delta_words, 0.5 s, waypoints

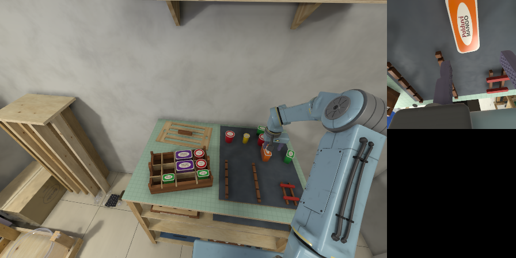R 360 622 545, -1 100 0, 99 1 -16, 58. Camera 739, 0 68 73, 100 0 0

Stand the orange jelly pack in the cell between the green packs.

R right 9 away 1 ccw 2
